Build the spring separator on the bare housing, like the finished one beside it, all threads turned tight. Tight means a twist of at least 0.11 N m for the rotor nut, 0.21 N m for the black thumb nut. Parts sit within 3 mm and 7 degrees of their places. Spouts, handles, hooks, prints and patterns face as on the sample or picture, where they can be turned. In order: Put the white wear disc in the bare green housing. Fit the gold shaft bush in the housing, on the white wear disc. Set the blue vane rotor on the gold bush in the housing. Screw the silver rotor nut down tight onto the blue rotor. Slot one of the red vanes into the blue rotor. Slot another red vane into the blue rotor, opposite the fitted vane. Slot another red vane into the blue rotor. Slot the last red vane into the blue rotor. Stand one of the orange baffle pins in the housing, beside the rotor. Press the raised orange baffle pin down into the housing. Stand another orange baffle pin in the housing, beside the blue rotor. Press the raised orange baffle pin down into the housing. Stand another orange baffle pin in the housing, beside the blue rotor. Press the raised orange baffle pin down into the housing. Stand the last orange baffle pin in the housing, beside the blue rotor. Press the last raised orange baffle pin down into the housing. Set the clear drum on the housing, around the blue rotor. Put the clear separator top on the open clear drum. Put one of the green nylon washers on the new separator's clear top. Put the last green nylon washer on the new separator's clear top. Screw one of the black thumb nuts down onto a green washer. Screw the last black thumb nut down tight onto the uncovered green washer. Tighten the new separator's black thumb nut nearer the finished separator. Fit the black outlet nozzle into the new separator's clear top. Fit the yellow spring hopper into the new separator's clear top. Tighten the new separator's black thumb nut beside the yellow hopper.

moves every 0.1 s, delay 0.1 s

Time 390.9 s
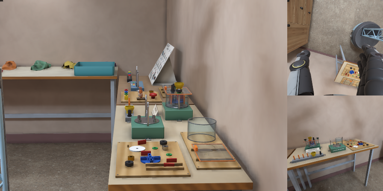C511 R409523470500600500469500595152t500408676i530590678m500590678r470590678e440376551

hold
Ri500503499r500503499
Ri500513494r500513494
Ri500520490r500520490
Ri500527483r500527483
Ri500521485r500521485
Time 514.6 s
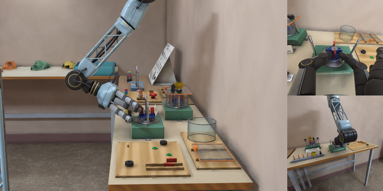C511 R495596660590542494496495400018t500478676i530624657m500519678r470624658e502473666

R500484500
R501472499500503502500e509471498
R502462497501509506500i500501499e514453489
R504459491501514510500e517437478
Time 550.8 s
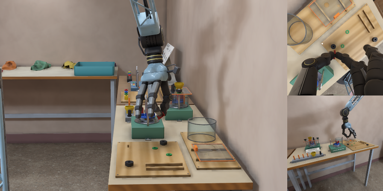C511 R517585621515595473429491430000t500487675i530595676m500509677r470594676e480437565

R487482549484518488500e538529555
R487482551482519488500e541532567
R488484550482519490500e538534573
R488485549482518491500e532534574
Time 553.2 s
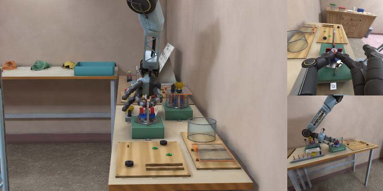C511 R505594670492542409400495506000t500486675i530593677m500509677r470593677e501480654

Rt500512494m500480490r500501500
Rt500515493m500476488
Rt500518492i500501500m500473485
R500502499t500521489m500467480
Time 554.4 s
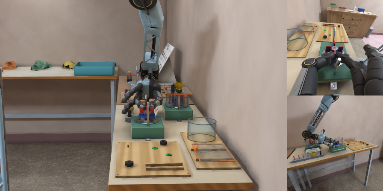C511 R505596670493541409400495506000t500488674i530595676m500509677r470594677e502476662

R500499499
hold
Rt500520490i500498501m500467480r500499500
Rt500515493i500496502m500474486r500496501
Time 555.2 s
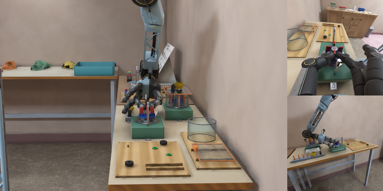C511 R505595670493542410400495506001t500486675i530594677m500511678r470594677e503473664

Rt500500499m500500499
Rt500499500
Rt500496500m500503500
Rt500493501i500514492m500508500r500514492
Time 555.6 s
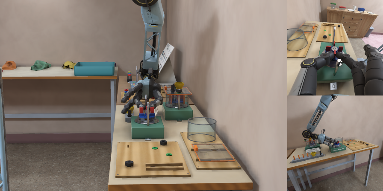C511 R505596670493542410400495506004t500484674i530595677m500512677r470595677e503473663

Rt500492501i500516491r500516491
Rt500496501i500516490m500504501r500517490
R500499500t500499501i500514490r500515489e500497504
Ri500513490r500512490e501493508
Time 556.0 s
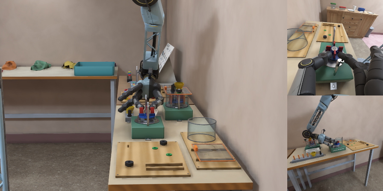C511 R505596670493542410400495506017t500478676i530614666m500519678r470614666e503473664

R500494500t500501500i500510492r500510492e503485510
R499483500501499500500e506474511
R499473500503493501500e509460509
R498469501506484502500i500501499
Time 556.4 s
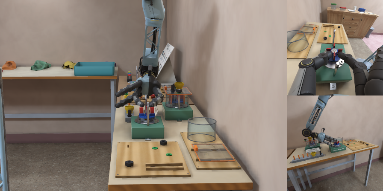C511 R505589670496544410400495501016t500479676i530624658m500518678r470624657e505462668

R495468503509476503500i500501499
R494468508511470504500
R492470513512467505500r500500499
R490475520512466507500e503453500
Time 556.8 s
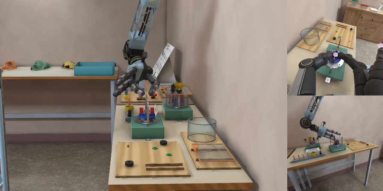C511 R503577673529557423409493460016t500479676i530624657m500518678r470624658e508440668

R489481525511465509500r500502498e500462501
R488490528510465510500
R488496530509465511500
R488502531507465513500
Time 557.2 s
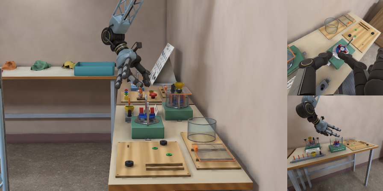C511 R499572686552572454441492420016t500479676i530625657m500518678r470623659e508426670

R489506531506464514500
R490509530504464514500
R491510530503464515500
R492511530501465515500
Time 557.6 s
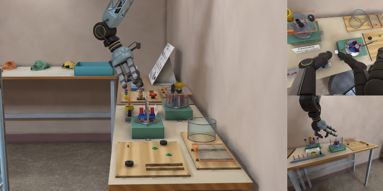C511 R495575699552585487491490401016t500479676i530625657m500518678r470623658e507418671

R493511530499465515500
R493512531498464515500
R494512532496464515500
R494512532494465514500
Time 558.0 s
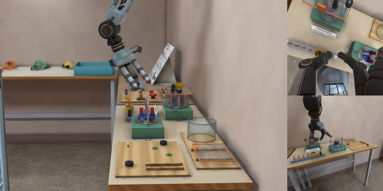C511 R491580712535594506543490410016t500479676i530625657m500518678r470623658e504410677

R495512532492466512500
R495512528492469510500
R495510524492474508500
R496509521493477507500
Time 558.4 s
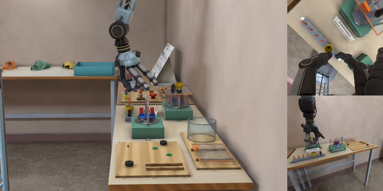C511 R488586724517598508579491439016t500479676i530625657m500518678r470623658e496405698

R496509520493479505500
R496510519492480504500
R496510518492480503500
R496510517492480503500
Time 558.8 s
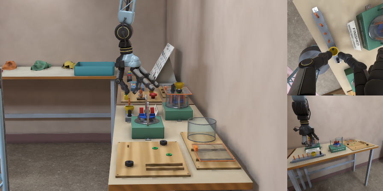C511 R486590732509600502594492467016t500479676i530625657m500518678r470623658e481405722

R496512515492481502500
R497513515492481501500
R497515513493482500500
R498517509494485500500
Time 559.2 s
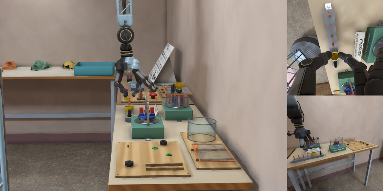C511 R484595738507599493600492495016t500479676i530625657m500518678r470623658e463411742

R499516504495490500500
R500509502
hold
hold
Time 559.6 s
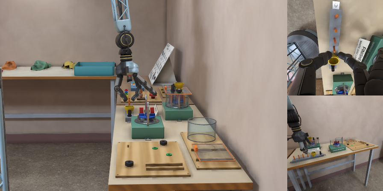C511 R484600739508599489600492504016t500479676i530625657m500518678r470623658e456417748

hold
R500508499
R499515498500499500500
R500517497
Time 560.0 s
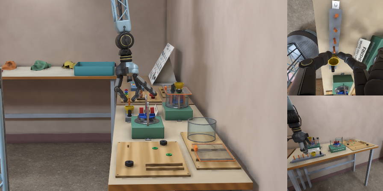C511 R484603739508599489600492505016t500479676i530625657m500518678r470623658e457419748

R501512499
R500506500
hold
hold
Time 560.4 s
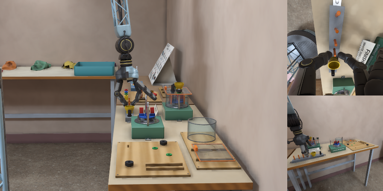C511 R484606739508599490600492505016t500479676i530625657m500518678r470623658e458423748

hold
Rt500503500m500496500r500501498
Rt500505500m500494500
Rm500494500
Rt500505500m500494499
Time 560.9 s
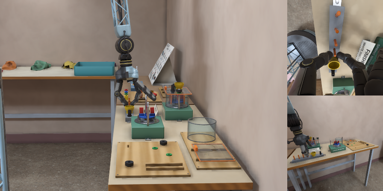C511 R484606739508599490600492505008t500483676i530625657m500513678r470620661e458423748

Rt500505500m500494499
Rt500504498m500493497
Rt500513494i500494505m500477489r500502498
Rt500522488i500493506m500464478r500498501
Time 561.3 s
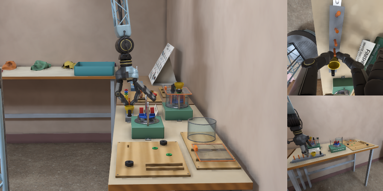C511 R484606739508599490600492505002t500485675i530623658m500511678r470619662e458423748

R500497500t500525486i500492506m500461475r500495504
R500490500t500526486i500492506m500461475r500495504
R500482498500497500500t500525487i500492506r500497502
R501476495500493500500i500492505r500497502
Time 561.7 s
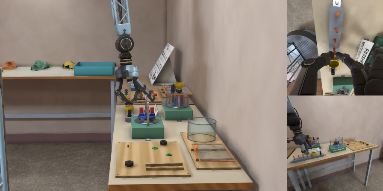C511 R484602739508599490599492507000t500486675i530613666m500510677r470611668e458419748

R504472488500485500500i500492505
R509469479500477500500i500492505r500497502
R512468469500469500500i500492505r500497502
R515468461500465500500i500492505
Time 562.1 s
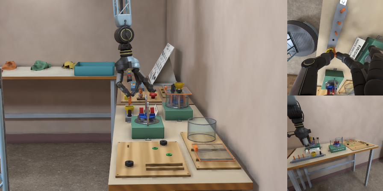C511 R487590731512599493593491537000t500486675i530603672m500510677r470608670e466405739

R516470456500463500500
R518472454500463500500
R518473454500463500500
R519474454501463500500
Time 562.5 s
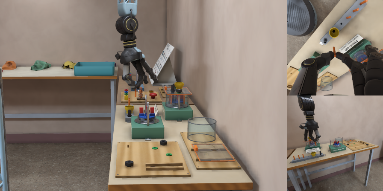C511 R495578712515599501560491579000t500486675i530598676m500510677r470606671e479393719

R519475454501463501500
R519475454500463501500
R518476455500464500500
R516480459501467500500
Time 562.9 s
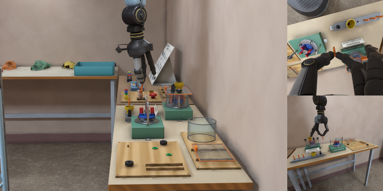C511 R502567694512599509511490599000t500486675i530598676m500510677r470606671e489382694

R516485461501470501500
R515494464500473501500
R515502467500475500500
R513508470501476500500
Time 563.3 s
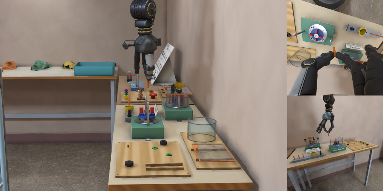C511 R508564678507599513470490595000t500486675i530598676m500510677r470606671e495379670

R512520473501473501500
R511534475501469501500
R508543482501468501500
R505543491501470500500
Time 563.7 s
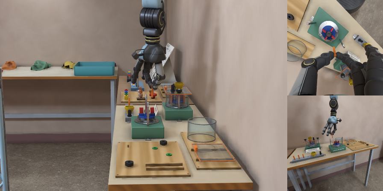C511 R513576668500599516434488574000t500486675i530598676m500510677r470606671e503393643

R502536496501477500500
R500527499501486500500
R501516500500493500500
hold
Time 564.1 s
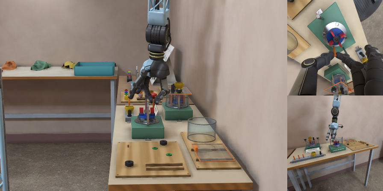C511 R513588667496599516418487556000t500486675i530598676m500510677r470606671e506407628

R500501501
hold
hold
hold
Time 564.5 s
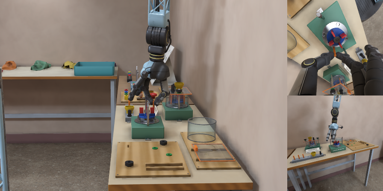C511 R513588667496599516418488555000t500486675i530598676m500510677r470606671e506408628

R499502502500500498500
R500503502500500497500e503491560
R501502503e502496547
R501503501e501501519
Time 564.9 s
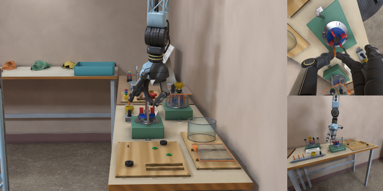C511 R513589669498599516417490555000t500486675i530598676m500510677r470606671e507406644

R500505497e501504507
R500507498e501506505
R500505502e501504504
Re501503503
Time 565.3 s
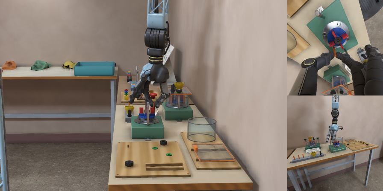C511 R513591668498599516417490555000t500487674i530598676m500510677r470606671e507407645

hold
hold
R500499500
R500496500
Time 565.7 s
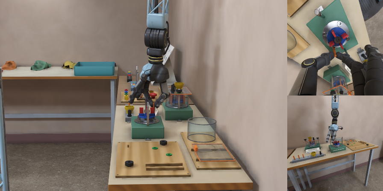C511 R513591668498599515417490555000t500487674i530598676m500510677r470606671e507407645

R500496500
hold
hold
hold
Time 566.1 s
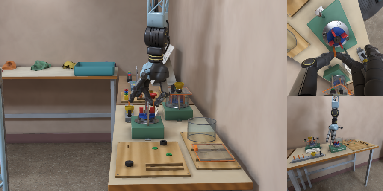C511 R513590668498599516417490555000t500487674i530598676m500510677r470606671e507406645

R499501500500500501500
R499502501501500502500
R500504500
R501506499
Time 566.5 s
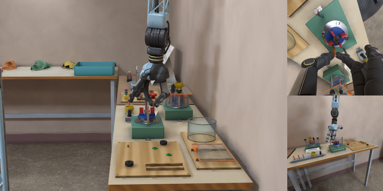C511 R513591668497599516418488555000t500487674i530598676m500510677r470606671e507408635

R500505501
hold
hold
hold
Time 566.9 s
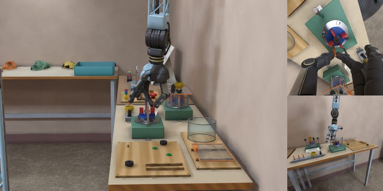C511 R513591668497599516418488555000t500487674i530598676m500510677r470606671e507409635

R499499500
R500493501t500521489i500500499m500467479
Rt500495503i500527481m500504503r500518486
Rt500499503m500501503
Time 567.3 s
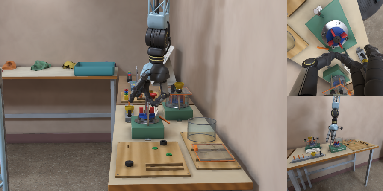C511 R513590668497599516418488555000t500488674i530604672m500506677r470610669e507408634

R500500500t500501502
Rt500504501m500499500
Rt500507497i500501500m500489495r500501499
Rt500509496i500493506m500485493r500493506
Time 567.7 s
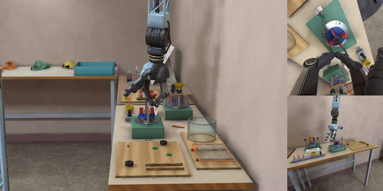C511 R513590668497599516418488555000t500489676i530625657m500508679r470624658e507408634

Rt500503499m500494498
Rt500502499i500492506m500495498r500492506
Ri500499501
Rt500502499i500503498m500496498r500497502
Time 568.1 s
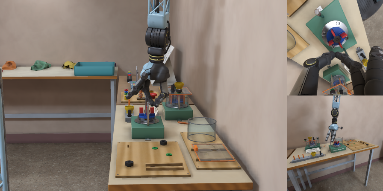C511 R513590668497599516418488555000t500488676i530612668m500508679r470615665e507408634

Rt500502498i500505496r500496503
hold
hold
Rt500502499m500496498
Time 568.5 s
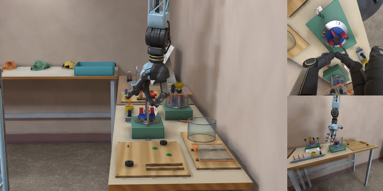C511 R513590668497599516418488555000t500488675i530613667m500507678r470611668e507408634

hold
hold
R501486500t500500499i500505496m500498498r500501499
R504473500t500492500m500508500r500506495
R515466503503497497500t500483501i500505496m500519501r500512491
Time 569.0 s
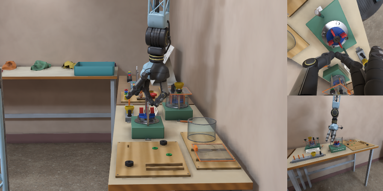C511 R514586668497599516418488555000t500487675i530613666m500508678r470611668e505403630

R527470509507493494500t500481501i500511490m500522501r500513490
R541485516510490491500t500486500
R548501520511489490500
R548514522512490491500t500497500i500507494m500502500e495550450
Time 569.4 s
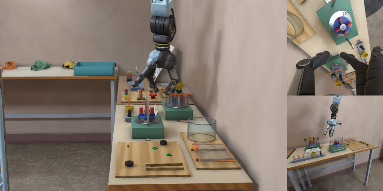C511 R527577673504597525411492545037t500469676i530619662m500529679r470624657e502406610

R545520522512490491500t500499500e495558458
R535525520511491492500t500501500e495561468
R525529519510493493500i500502498e494561475
R518533517510494494500e491561479
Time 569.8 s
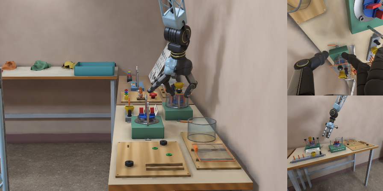C511 R543585681509591540405496531039t500468676i530624657m500530679r470625657e499431595

R513535516509494494500e489563483
R509537515509494495500i500502498e487564487
R506537516508495496500i500503497e486562492
R503534515505497497500e489551499
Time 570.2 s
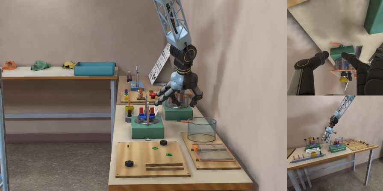C511 R549599688511585552403498522038t500468676i530622659m500530679r470625657e494457590

R501529514e493537505
R500525512e498526511
R500520510
R499512506
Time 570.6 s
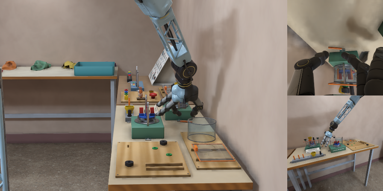C511 R550610693511583555402500521038t500468676i530622659m500530679r470625657e492470593

hold
Ri500504496
hold
R500502501t500502500i500503498m500497500
